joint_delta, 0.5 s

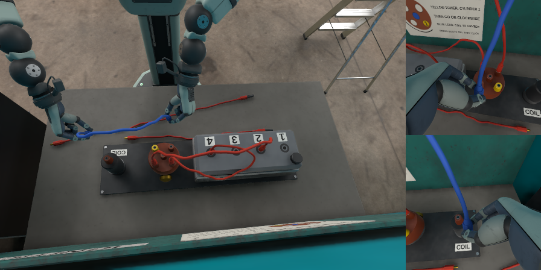R joints 129 39 38 90 25 -12 16, 626 -195 215, 9 70 -71, 85 -42 -32, 3, tips 11 30 104, 13 52 106, 5 38 52, -9 36 47. L joints 130 20 50 98 39 0 41, 595 43 232, 15 -66 -74, -81 -51 30, 2, tips 12 -30 105, 13 -52 106, 6 -38 52, -8 -36 47. Torso joints 712. Base. Camera 896 73 829, -37 10 -92, 9 99 7

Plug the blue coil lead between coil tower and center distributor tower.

R454495508506423619473497t502516494i503483494m500500500r500500500 L478492484533458639491498t502482493i503518493m500500500r500500500 B500500500
